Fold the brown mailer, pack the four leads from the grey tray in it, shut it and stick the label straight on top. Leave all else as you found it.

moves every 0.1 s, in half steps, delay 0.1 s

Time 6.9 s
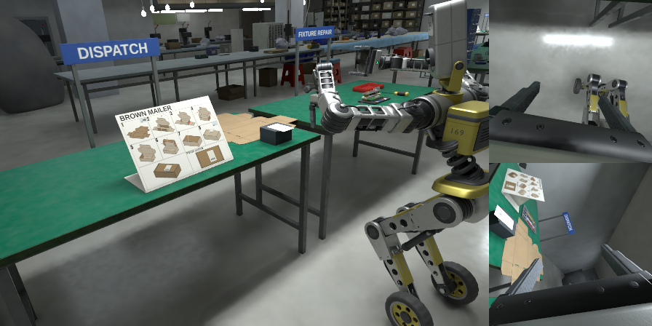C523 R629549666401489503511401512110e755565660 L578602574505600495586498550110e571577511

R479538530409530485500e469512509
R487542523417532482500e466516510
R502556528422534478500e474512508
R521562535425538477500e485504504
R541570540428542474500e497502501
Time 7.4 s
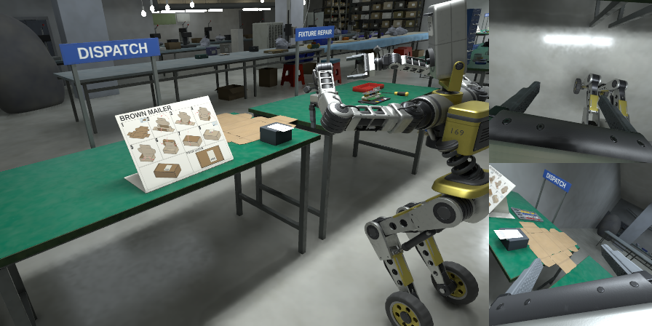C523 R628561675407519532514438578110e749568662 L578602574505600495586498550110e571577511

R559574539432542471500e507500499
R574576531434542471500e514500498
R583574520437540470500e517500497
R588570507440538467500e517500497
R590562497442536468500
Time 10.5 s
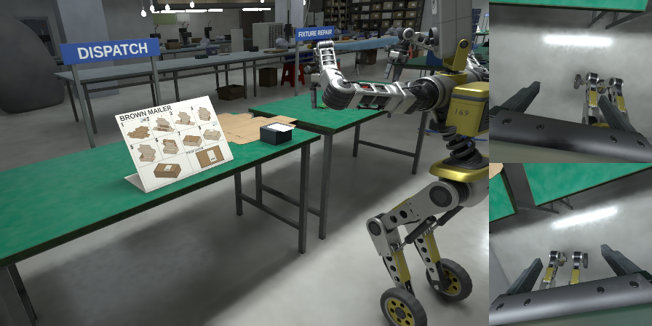C523 R683575670477597496574520564110e761550659 L578581574505600495587498550110e572557511

R500462500e500460500 L500464500e501462498
R500464500e500462500 L500464500e501462498
R500464500e499464502 L500464500e501464498
R500460500e499460502 L500462500e501460498
R500464500e500458500 L500462500e502460496
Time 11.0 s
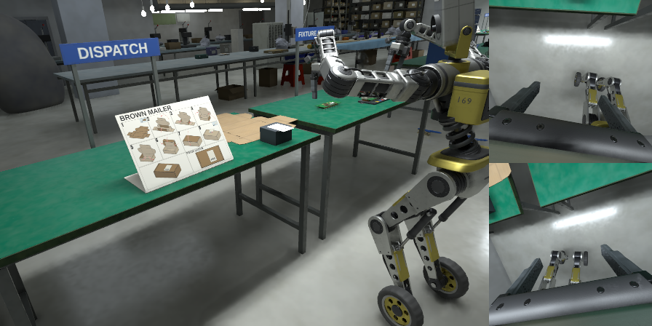C523 R683565670477597497574520564110e761541660 L578571574505600495586498550110e572547511

R500474500e502464501 L500472500e500466496
R500486500e502480501 L500486500e500482496
hold
hold
hold
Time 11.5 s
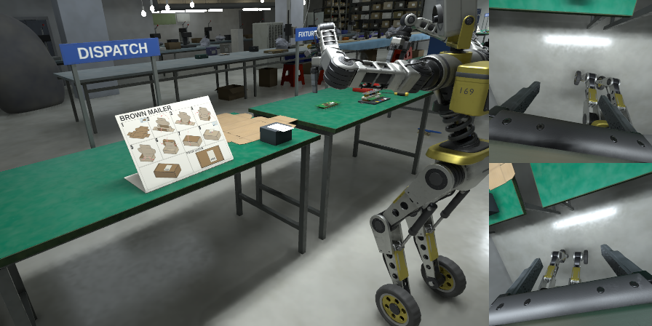C523 R683560670477597497574520564110e761533660 L578567574505600495586498550110e572540511

R500498500
hold
B500500503
B500500510
B501500520
L498500499 B501500531
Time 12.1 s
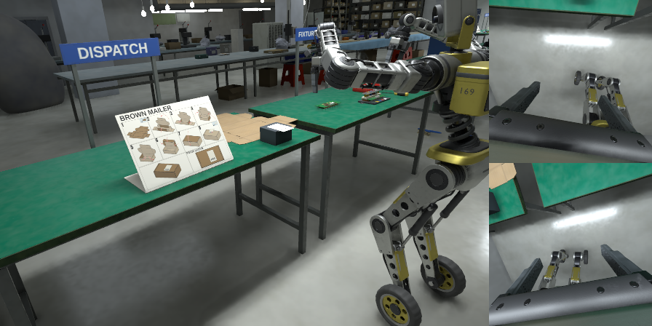C523 R681560670477597496573520565110e760534660 L577566572505600495585498552110e572540510

R498500499 B502500540
R498500499501498498500 B502500548
L501500498 B502500555
R498500499500500500500 B502500562
B502500568
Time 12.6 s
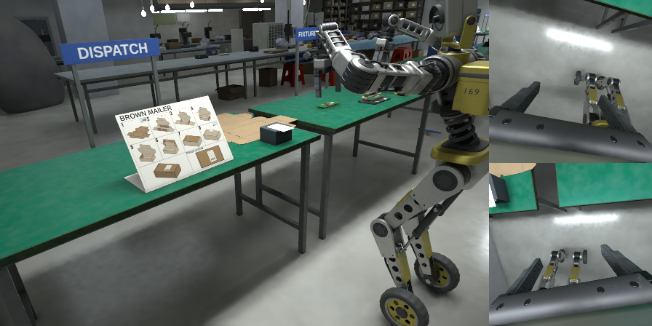C523 R660560666479598492560519578110e741533670 L575566552506600496575498566110e580540491

B502500573
L498500499 B503500577
B503501580
B503501581
L501500498 B503500581
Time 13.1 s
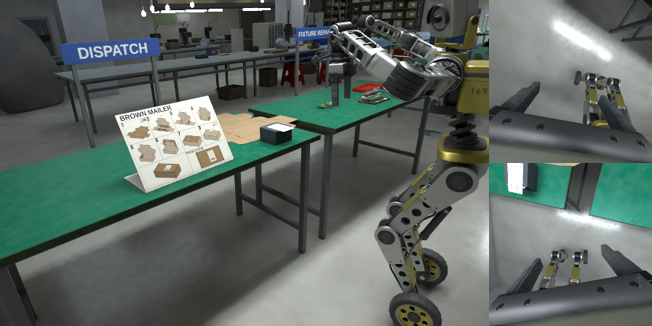C523 R628560652482597487536519591110e706533679 L579566518507600498554498584110e600540462

R500498500 B503500580
B503500578
B502500575
R500500500 B502500570
B502500565
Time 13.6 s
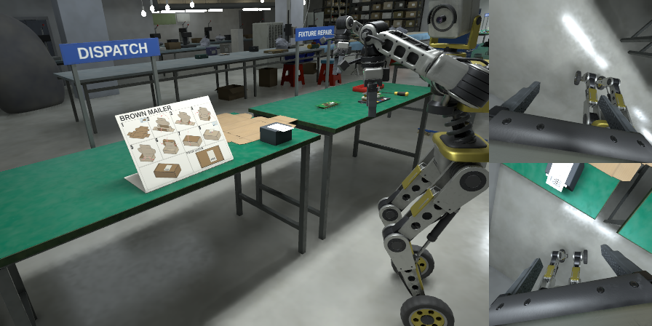C523 R601560629487597482508519598110e667533677 L593566487507600500527498596110e630540439

L499500502 B502500558
B502500551
B502500543
R501500503 B501500534
L499500502 B501500524
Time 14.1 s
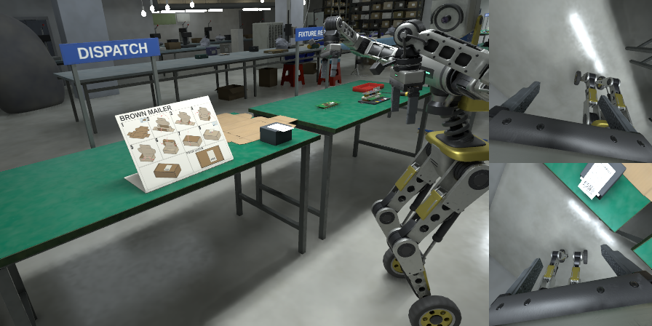C523 R587560610490597480489519597110e641533669 L607566469507600501507498600110e654540429

B501500515
R501500503
L497500501 B505500503
B512500505
B521500511
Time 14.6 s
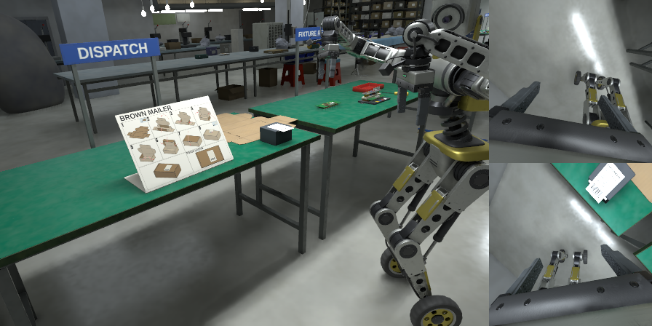C523 R584560606491597479485519597110e634534667 L609566466507600502503498600110e660540427

R496502498 B530501515
B538501519
B545501523
L500500500 B551501526
R498500499 B557501529
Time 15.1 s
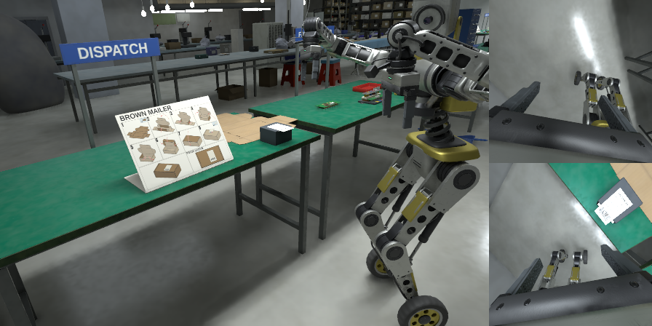C523 R561560599492597479478519596110e611534663 L596566460507600502496498600110e650540425

B561502531
B565502533
R499500497 B568502535
B570502536
B571503536
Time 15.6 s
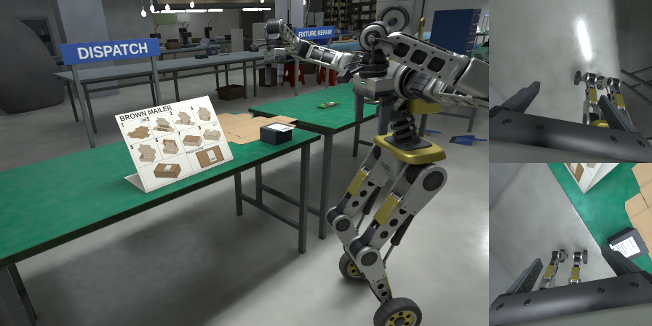C523 R521560581495597478466519592110e564533651 L574566448507600503484498599110e632540420

B571503535
B569502535
B566502534
B563502533
B559502530
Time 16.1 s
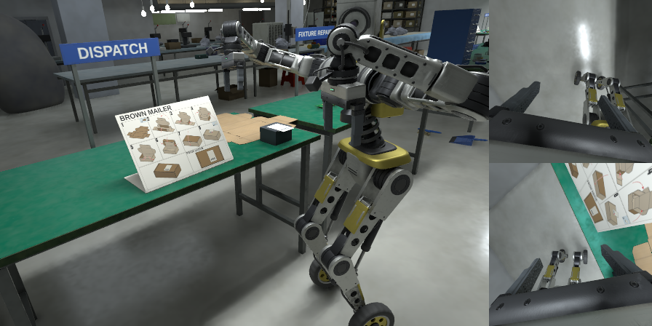C523 R482560557498597478455519587110e515533632 L551566432506600504471498596110e613540412

B554501528
B548501524
B542501521
R502500501 B534501517
R501500503 L500500500 B526500514
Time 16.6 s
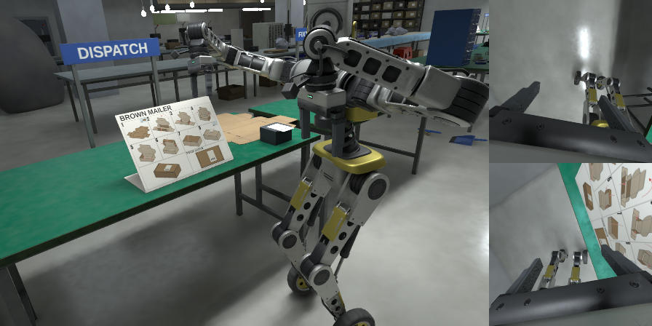C523 R456560536500597478447519582110e480533613 L536566418506600504462498593110e599540404

B518500509
B510500505
hold
hold
hold
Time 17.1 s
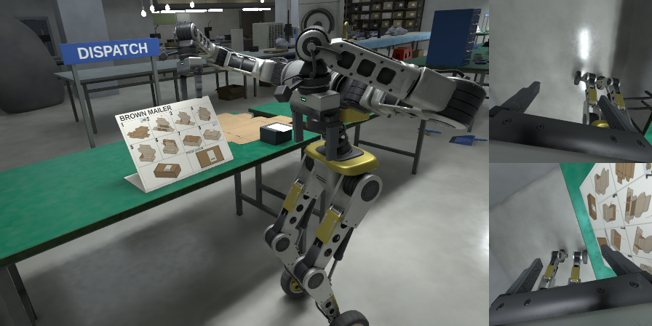C523 R450560531501597478445519581110e469534607 L533566415506600505460498592110e595540402

R500500500
hold
hold
R472498540494498499500
R442494579487494500460
